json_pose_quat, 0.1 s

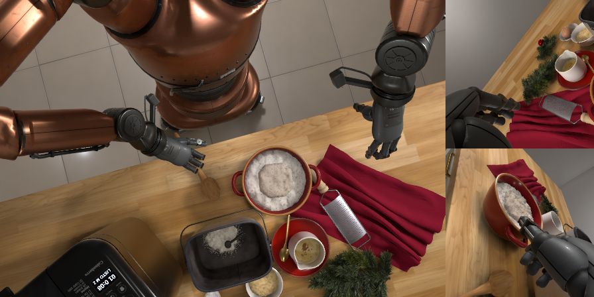R 364 -108 1005, 8 -2 -100, 66 75 4, 0, tips 54 81 67, 20 68 88, 4 71 93, -11 66 89. L 427 267 1189, 0 0 -100, -100 0 0, 81, tips 13 10 103, 18 -89 104, 3 -89 105, -11 -90 102. Camera 420 -19 1866, -5 1 -100, 26 96 0
{"right": {"position": [0.364, -0.108, 1.005], "rotation": [0.042, 0.350, 0.936, 0.004], "gripper": 0.000, "thumb": [0.054, 0.081, 0.067], "index": [0.020, 0.068, 0.088], "middle": [0.004, 0.071, 0.093], "ring": [-0.011, 0.066, 0.089]}, "left": {"position": [0.427, 0.267, 1.189], "rotation": [0.000, -0.707, 0.707, 0.000], "gripper": 0.081, "thumb": [0.013, 0.010, 0.103], "index": [0.018, -0.089, 0.104], "middle": [0.003, -0.089, 0.105], "ring": [-0.011, -0.090, 0.102]}}

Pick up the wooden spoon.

{"right": {"position": [0.335, -0.105, 0.963], "rotation": [0.055, 0.229, 0.972, 0.007], "thumb": [0.054, 0.080, 0.067]}}
